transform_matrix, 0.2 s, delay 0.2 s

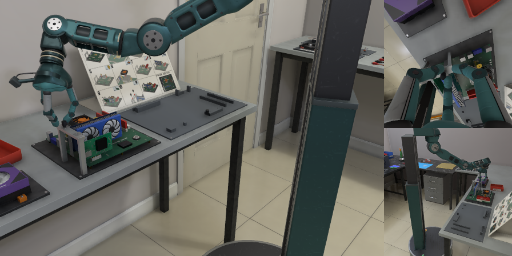R 608 198 140, -1 -1 -100, 15 -99 1, 20, tips 0 -18 152, 16 9 153, -17 10 153. Base. Camera 17 1042 579, 21 -88 -43, -97 -25 2
matrix: 0.989 0.149 -0.005 0.608 0.149 -0.989 -0.006 0.198 -0.006 0.005 -1.000 0.140; gripper: 0.020; thumb: 0.000 -0.018 0.152; index: 0.016 0.009 0.153; middle: -0.017 0.010 0.153
base: 0.000 0.000 0.000

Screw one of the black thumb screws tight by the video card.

matrix: 0.973 0.231 0.003 0.584 0.231 -0.973 -0.003 0.213 0.002 0.003 -1.000 0.141; thumb: 0.000 -0.019 0.152; index: 0.015 0.009 0.152; middle: -0.015 0.009 0.152
base: 0.000 0.000 -0.002
